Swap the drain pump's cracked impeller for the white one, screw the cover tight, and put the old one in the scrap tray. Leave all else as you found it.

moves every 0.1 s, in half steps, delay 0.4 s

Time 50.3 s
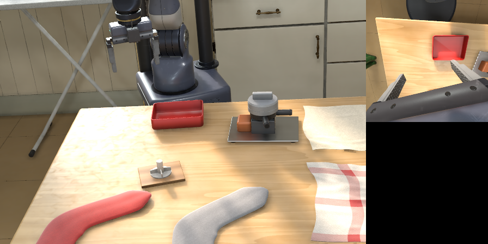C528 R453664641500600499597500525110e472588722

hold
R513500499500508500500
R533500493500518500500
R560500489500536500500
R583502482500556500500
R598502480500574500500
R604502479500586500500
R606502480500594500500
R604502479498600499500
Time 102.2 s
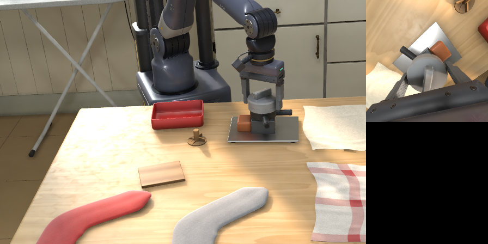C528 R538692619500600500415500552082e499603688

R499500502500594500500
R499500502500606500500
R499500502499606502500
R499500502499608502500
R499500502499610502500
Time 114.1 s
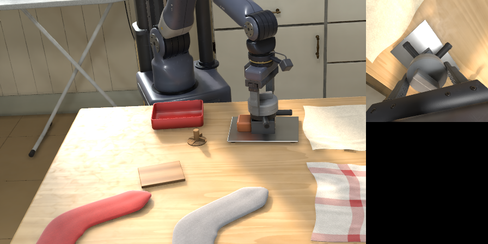C528 R538693619500600499447499415080e500603688

hold
R499488502
R499466502
R499440502500502500500
R499416502
R488414500500506500500
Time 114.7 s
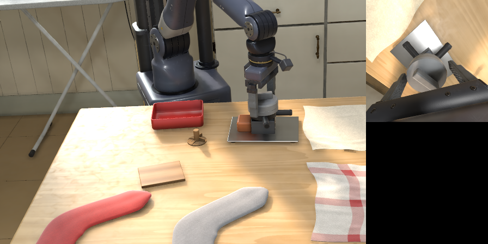C528 R538693619500600499448499414100e500603688

R471434498500510500500
R447466494500516500460
R421500490500522500460
R404522486501526498460
R397530486501528498460
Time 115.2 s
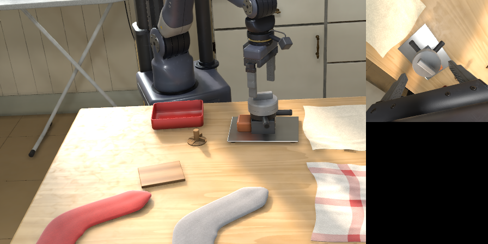C528 R537676619500600499446499416100e497600692

R397534486500530500462
R400538485499530502500
R408550488500526500500
R423564491500522500500
R442568491502518501500
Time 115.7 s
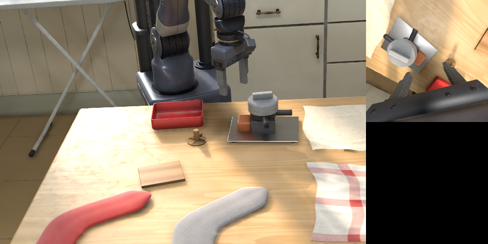C528 R516677616501600500430500429071e488597693

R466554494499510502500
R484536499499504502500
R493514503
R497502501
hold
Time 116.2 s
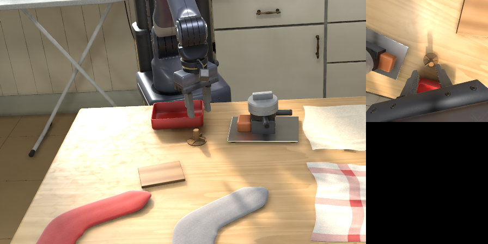C528 R493692612501600501415501447042e481599688

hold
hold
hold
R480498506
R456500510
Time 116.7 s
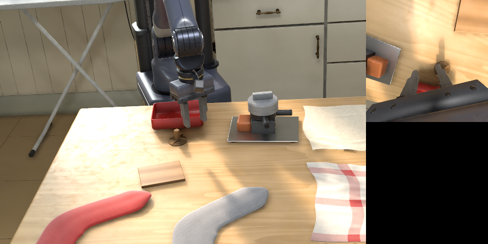C528 R491697612500600500414500449042e481600686

R436502514
R435506515
R455524511
R478542505
R493546503
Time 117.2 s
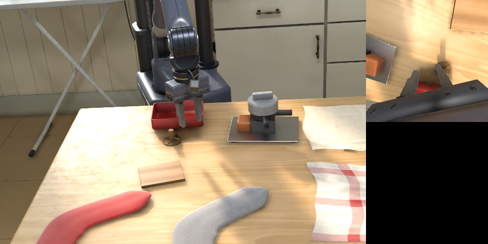C528 R487697613500600500414500449042e479599687

R499536502
R500520500
hold
hold
R499498502498500499460
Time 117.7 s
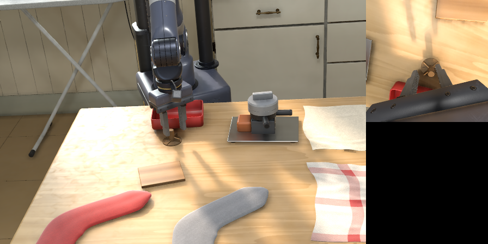C528 R477705615500600500414500449042e476600686

R499498502498500499460
R499498502500500500461
hold
hold
hold
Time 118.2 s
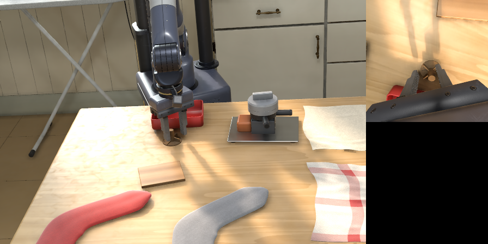C528 R477707615500600500414500449039e476601684

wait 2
R501476503
R500450504
R501430517
R501424536
R502444563
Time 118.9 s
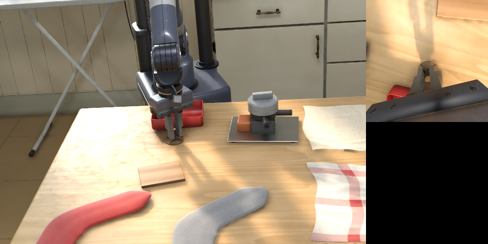C528 R477707615500600500414500449015e476601684

R503474588
R504500598
R505514596
R503520573
R500516548
